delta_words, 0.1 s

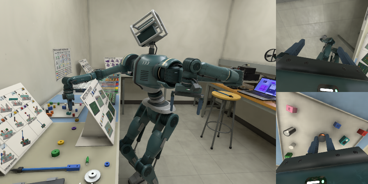R -499 474 1070, 0 100 1, 61 1 -80, 24. L 232 276 651, -1 100 0, -97 -1 23, 110. Base. Camera 500, 1 29 96, 100 -5 0

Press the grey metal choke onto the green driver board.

R right 0 close 10 B500500500
